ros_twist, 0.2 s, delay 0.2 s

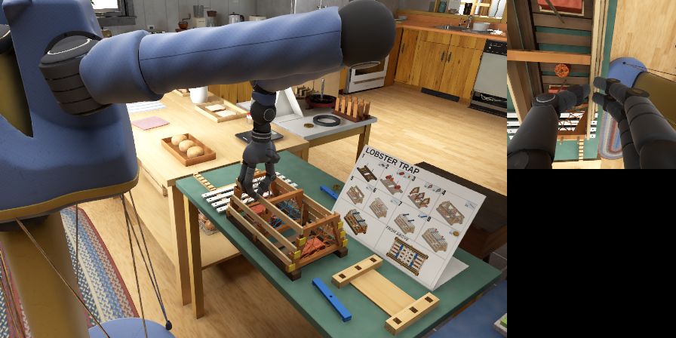R 530 -145 950, -7 -3 -100, -98 -19 7, 1, tips 0 -12 176, 15 11 178, -15 11 178. Camera 96 -1127 1575, 35 82 -45, 92 -39 1

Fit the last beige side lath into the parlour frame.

twist: {linear: {x: 0.000, y: 0.003, z: -0.018}, angular: {x: 0.00, y: 0.00, z: 0.00}}
gripper: {position: 0.000}
thumb: {thumb_x: 0.000, thumb_y: 0.000, thumb_z: 0.000}
index: {index_x: 0.000, index_y: 0.000, index_z: 0.000}
middle: {middle_x: 0.000, middle_y: 0.000, middle_z: 0.000}
